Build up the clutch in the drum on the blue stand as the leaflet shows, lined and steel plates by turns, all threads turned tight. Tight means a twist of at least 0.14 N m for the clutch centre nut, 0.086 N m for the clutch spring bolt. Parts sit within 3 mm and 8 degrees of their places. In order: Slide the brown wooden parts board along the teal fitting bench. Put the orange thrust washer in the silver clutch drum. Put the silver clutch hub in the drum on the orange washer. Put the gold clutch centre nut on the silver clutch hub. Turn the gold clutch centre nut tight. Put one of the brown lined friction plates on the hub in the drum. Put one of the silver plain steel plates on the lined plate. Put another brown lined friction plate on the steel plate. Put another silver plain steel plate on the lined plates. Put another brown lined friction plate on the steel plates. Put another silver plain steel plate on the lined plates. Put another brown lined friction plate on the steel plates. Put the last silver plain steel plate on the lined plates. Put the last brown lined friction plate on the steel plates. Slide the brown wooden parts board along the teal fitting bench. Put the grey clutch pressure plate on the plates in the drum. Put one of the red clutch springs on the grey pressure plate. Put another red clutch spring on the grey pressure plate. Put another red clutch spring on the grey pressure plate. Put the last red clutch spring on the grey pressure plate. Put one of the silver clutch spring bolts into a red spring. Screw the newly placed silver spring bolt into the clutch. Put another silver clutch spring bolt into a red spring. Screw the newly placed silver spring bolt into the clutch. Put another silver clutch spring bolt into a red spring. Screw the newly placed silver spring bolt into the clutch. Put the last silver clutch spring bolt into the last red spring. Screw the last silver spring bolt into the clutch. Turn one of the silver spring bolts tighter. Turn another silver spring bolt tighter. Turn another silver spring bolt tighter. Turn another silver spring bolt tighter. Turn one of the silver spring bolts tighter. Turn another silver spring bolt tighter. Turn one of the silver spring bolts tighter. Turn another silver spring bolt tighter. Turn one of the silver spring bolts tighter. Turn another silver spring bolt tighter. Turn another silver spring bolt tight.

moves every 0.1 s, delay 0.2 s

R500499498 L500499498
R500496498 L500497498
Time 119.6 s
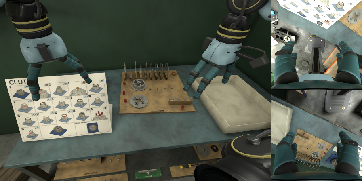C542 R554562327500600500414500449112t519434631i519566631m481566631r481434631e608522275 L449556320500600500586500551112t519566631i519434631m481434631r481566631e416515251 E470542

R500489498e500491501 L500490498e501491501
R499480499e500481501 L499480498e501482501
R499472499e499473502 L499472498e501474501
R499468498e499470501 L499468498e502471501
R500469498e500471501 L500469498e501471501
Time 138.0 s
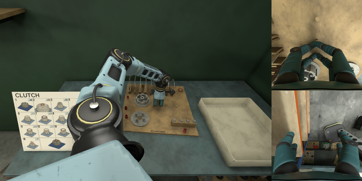C541 R600594137500600500400500493112t519434631i519566631m481566631r481434631e529549109 L535655392500600500493500400000t518505630i519493630m481494630r481505629e481560355 E567542

L500502490
L500502483t500497499
L501502478m500508497
L501503474
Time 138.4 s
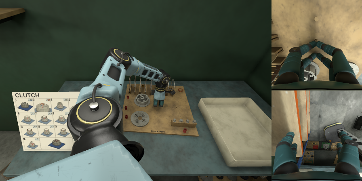C542 R600594137500600500400500493112t519434631i519566631m481566631r481434631e529549109 L535655390500600501494501400000t519504629i519491631m481492631r481505629e480559355 E567542

L500502474
L500502478499501500500
L499502484t500497499i500512496m500510496r500494498
Li500513495m500511495r500493497
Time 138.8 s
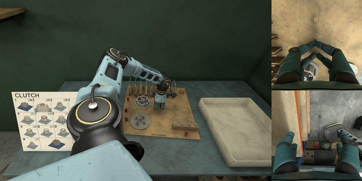C542 R600594137500600500400500493112t519434631i519566631m481566631r481434631e529549109 L535654384500600501493501400000t518504629i519491631m481493631r481505629e477559355 E567542

L499502494t500496498i500514494m500513494r500492496
Lt500495498i500515494m500514494r500491496
Lt500494497i500516493m500515493r500490495
Li500518492m500517492r500489494
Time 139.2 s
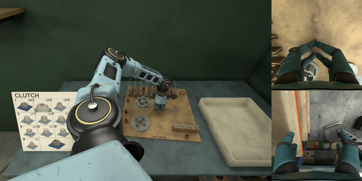C542 R600594137500600500400500493112t519434631i519566631m481566631r481434631e529549109 L536654382500600501493501400000t518503629i519491631m481492631r481504629e476559354 E567542

L499502492
L499502486
L500502479
L500502474499499500500r500489495
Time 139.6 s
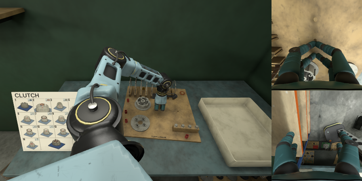C542 R600594137500600500400500493112t519434631i519566631m481566631r481434631e529549109 L536654381501600501493501400000t518503629i519492631m481493631r481504629e476558354 E567542

L500501471t500494497
L500501469
L500502468
L500502468499499501500t500499500i500508497m500508497r500498499
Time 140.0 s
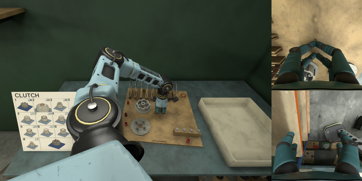C542 R600594137500600500400500493112t519434631i519566631m481566631r481434631e529549109 L536654374501600501494501400000t518503629i519492631m481492631r481504629e474558354 E567542

L500502468t500502501i500505498m500505498r500501500
L500502468m500505498
L500502468i500505498
L500502468t500499499i500508497m500509496r500497499
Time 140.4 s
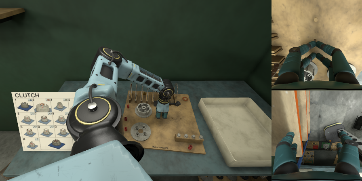C542 R600594137500600500400500493112t519434631i519566631m481566631r481434631e529549109 L536654366501600501495501400000t518505630i519491631m481491632r481505629e472558354 E567542

L500501468499499500500t500495497i500515494m500515493r500491496
L500501468t500492496i500518492m500519491r500488494
L500501468t500495498i500514494m500515493r500493496
L500501468t500501501i500505499m500506498r500501501
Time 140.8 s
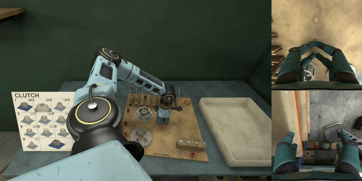C542 R600594137500600500400500493112t519434631i519566631m481566631r481434631e529549109 L537654357501600501495501400000t518504629i519492631m481492631r481503629e472558354 E567542

L500502468499499501500t500502501i500504499r500502501
L500502468r500501500
L500502469
L500502468t500496498i500511495m500513494r500494497
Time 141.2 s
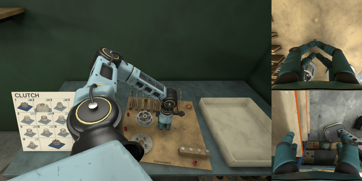C542 R600594137500600500400500493112t519434631i519566631m481566631r481434631e529549109 L537654349500600501496501400000t518506630i519491631m481490632r481505630e472559354 E567542

L500502469499499500500t500491496i500518492m500519491r500488494
L500501468m500520490
L500501469t500499500i500508497m500510496r500498500
L500501469t500502501i500504499m500506498r500502501
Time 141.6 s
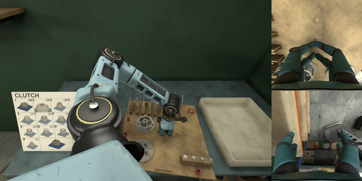C542 R600594137500600500400500493112t519434631i519566631m481566631r481434631e529549109 L538654340500600501497501400000t518504629i519492631m481492631r481503628e474559354 E567542

L500502471i500505498
L500502473t500501500r500501500
L499502478498500501500t500497498i500513495m500511495r500495497
Lt500492496i500521490m500515491r500488493
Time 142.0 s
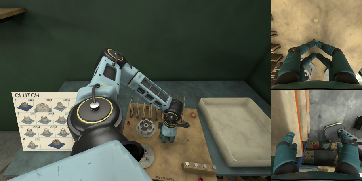C542 R600594137500600500400500493112t519434631i519566631m481566631r481434631e530549109 L538654332501600502498502400002t518505630i519487632m481493631r481506630e476560355 E567542

L499503490498500501500i500523490
Lm500514492
Lt500499500i500515494m500509495r500493496
Lt500504502i500507498m500502499r500501500
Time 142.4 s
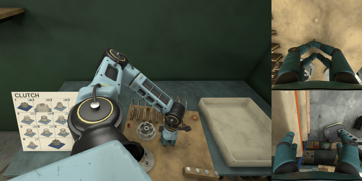C542 R600594137500600500400500493112t519434631i519566631m481566631r481434631e529549109 L538654329501600501499501400000t518501628i519489631m481494630r481505629e477560355 E567542

Lt500505502m500501499r500501500
Lt500504501
Lt500499500i500512496m500505498r500497499
Lt500494497i500518492m500511494r500491495
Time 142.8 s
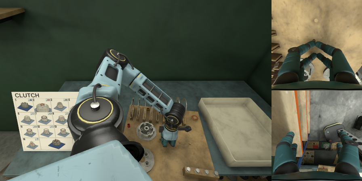C542 R600594137500600500400500493112t519434631i519566631m481566631r481434631e529549109 L538654329501600501499501400001t518505629i519488632m481493630r481507629e477560355 E567542

Lt500492497i500521491m500513493r500488494
hold
Lt500498499i500517493m500508495r500492496
Lt500504502i500508498m500499500r500501500
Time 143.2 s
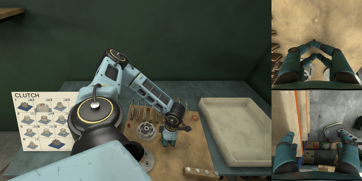C542 R600594137500600500400500493112t519434631i519566631m481566631r481434631e529549109 L538654329501600501499501400000t518501628i519489631m481495629r481506629e477560355 E567542

hold
hold
Lt500498499i500514495m500506498r500495498
Lt500494496i500520491m500511494r500489494
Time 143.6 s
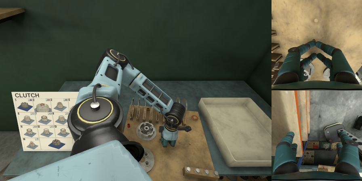C542 R600594137500600500400500493112t519434631i519566631m481566631r481434631e529549109 L538654329501600501499501400000t518504630i519488632m481493630r481508629e477560355 E567542

L499500499500500500500t500494497r500490495
L499500498t500503500i500510495m500501498r500499498
L498501497499501501500t500513503i500498499m500488502r500510502
L498501496t500517503i500491500m500483503r500516503
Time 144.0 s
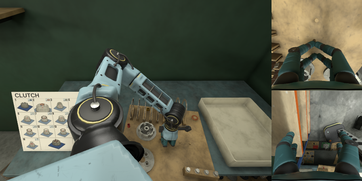C542 R600594137500600500400500493112t519434631i519566631m481566631r481434631e529549109 L538654329501600501499501400000t518502628i519489631m481495629r481507628e477560354 E567542

L498498497i500491500r500514503
L499491498i500492500r500509502
L499484501500500500500i500494500r500503501
L499480501i500498500m500497500
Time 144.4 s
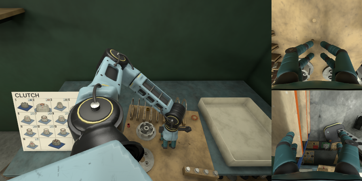C541 R600594137500600500400499493112t519434631i519566631m481566631r481434631e529549110 L538653329500600500498500400021t518518631i519481631m481481631r481520631e477560355 E567542

L499481500i500501500m500500499r500499500
L499487500m500501500
hold
L499497500m500501500r500499500
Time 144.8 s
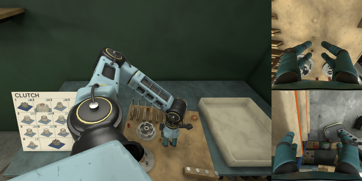C542 R600594137500600500400500493112t519434631i519566631m481566631r481434631e529549109 L538648329500600500498500400023t518519631i519480631m481479631r481521631e474559355 E567542

Lm500501500
L499499500m500502500r500499500
Lr500499500
Lm500501500
hold
L498500500
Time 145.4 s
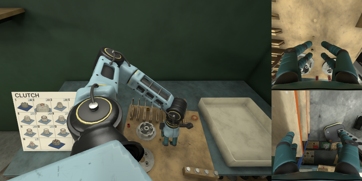C541 R600594137500600500400500493112t519434631i519566631m481566631r481434631e529549109 L538647329500600500498500400022t518519631i519481631m481481631r481519631e474559355 E567542

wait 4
Lt500501500i500499500m500499500r500501500
Lt500511503i500490503m500489503r500510503
Lt500527504i500473504m500473504r500527504
Lt500540501i500460501m500460501r500540501
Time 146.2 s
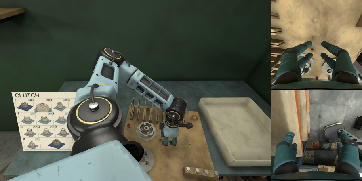C542 R600594137500600500400500493112t519434631i519566631m481566631r481434631e529549109 L538647329500600500498500400026t518521632i519479631m481479632r481521632e474559355 E567542

Lt500537497i500461497m500462497r500539497
Li500474496
hold
hold
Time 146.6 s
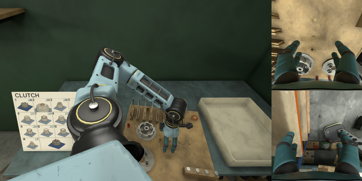C542 R600594137500600500400500493112t519434631i519566631m481566631r481434631e529549109 L538647329500600500498500400111t518564632i519437632m481438632r481563632e474559355 E567542

hold
L513497501t500490500i500509500m500510500r500490500
L530495500500500499500t500488500i500511500m500512500r500487500
L556493494500500498500t500488500i500511500m500512500r500488500
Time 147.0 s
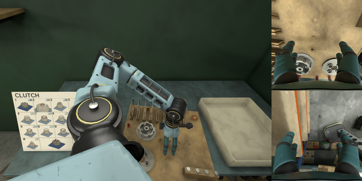C541 R600594137500600500400500493112t519434631i519566631m481566631r481434631e529549109 L538647329500600500498500400112t518564631i519436631m481436631r481565631e474559355 E567542

L577492487500500497500t500489500i500510500m500511500r500489500
L590492484500500496500t500489498i500510499m500511498r500489498e582498488
L592493487500500496500t500489494i500510498m500512494r500488495e581499481
L583495503500500496500t500488487i500510493m500512488r500488489e564501480
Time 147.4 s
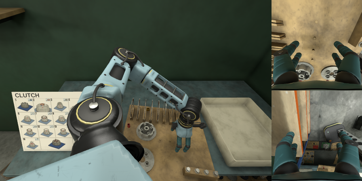C542 R600594137500600500400500493112t519434631i519566631m481566631r481434631e529549109 L558645327502600500498500400083t518548631i519449632m481451631r481550631e493559354 E567542

L570497523500500495500t500491489i500513486m500510489r500488487
L553500550500500495500i500509489m500505492r500495492
L538503572500500495500t500494494i500505492m500506493r500495493
L526508589501500495500i500505494m500505495r500496495
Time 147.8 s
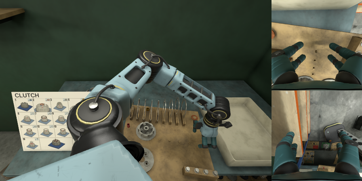C541 R599594137500600500400500493112t519434631i519566631m481566631r481434631e528549110 L582644331505600499498500400056t518536619i519463621m481464620r481536620e510560349 E567542

L519511595501500495500t500498499i500502499m500503499r500497499
L515512582t500499499i500504497m500502498r500497498
L512510562i500502498
L508507537
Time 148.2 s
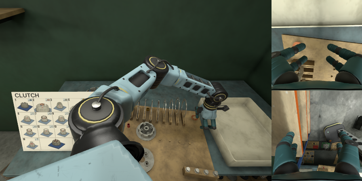C542 R599594137500600500400500493112t519434631i519566631m481566631r481434631e529549109 L590647357508600499498499400049t518532616i519467617m481468617r481532617e515564345 E567542

L504504519502500498500
hold
hold
hold
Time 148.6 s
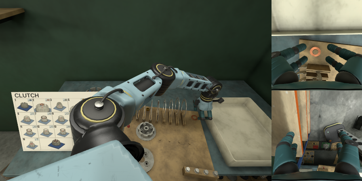C542 R599594137500600500400500493112t519434631i519566631m481566631r481434631e528549109 L592649366510599499498500400046t518531615i519469615m481469615r481531615e519567342 E567542

hold
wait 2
L498502500
L498504500
L498506500
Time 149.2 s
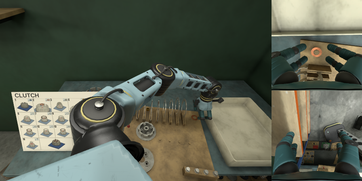C542 R599594137500600500400500493112t519434631i519566631m481566631r481434631e529549109 L592649367511599500498500400046t518531615i519469615m481469615r481531615e519567342 E567542

L498507500
L498508500
L498508501
L499508501
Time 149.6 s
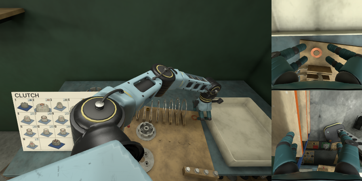C542 R599594137500600500400500493112t519434631i519566631m481566631r481434631e529549109 L592651367510599500498500400046t518531615i519469615m481469615r481531615e519569342 E567542

L499507501
L499507500
L499507500
L499507500
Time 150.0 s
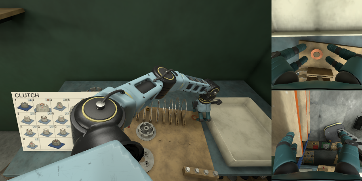C542 R599594137500600500400500493112t519434631i519566631m481566631r481434631e529549109 L592653367511599500498500400046t518531615i519469615m481469615r481531615e520570341 E567542

L499506500
L499506500
L498506500
L498506500
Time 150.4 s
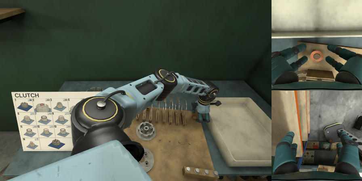C542 R599594137500600500400500493112t519434631i519566631m481566631r481434631e529549109 L592655367510599500498500400046t518531615i519469615m481469615r481531615e521572340 E567542

L499506500
L499506500
L499506500
L499505500
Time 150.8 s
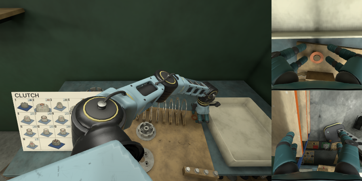C542 R599594137500600500400500493112t519434631i519566631m481566631r481434631e529549109 L592658367510599500498500400046t518531615i519469615m481469615r481531615e522573339 E567542

L499504500
L499499500
hold
L499499500
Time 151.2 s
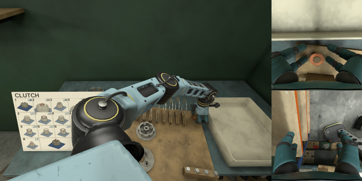C541 R599594137500600500400500493112t519434631i519566631m481566631r481434631e529549109 L592659367510599500498500400046t518531615i519469615m481469615r481531615e523574338 E567542

Lr500501500
hold
hold
hold
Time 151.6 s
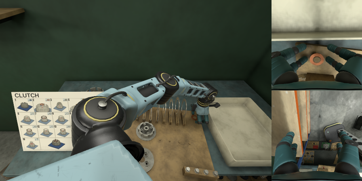C542 R599594137500600500400500493112t519434631i519566631m481566631r481434631e529549109 L592659367510599500498500400046t518531615i519469615m481469615r481531615e522574338 E567542

L499498500t500496496i500504496m500504496r500496496
hold
Lt500496496i500504496m500504496r500496496
Lt500497497i500503497m500503497r500497497
Lt500497498i500503498m500503498r500497498
Lt500497498i500503498m500503498r500497498
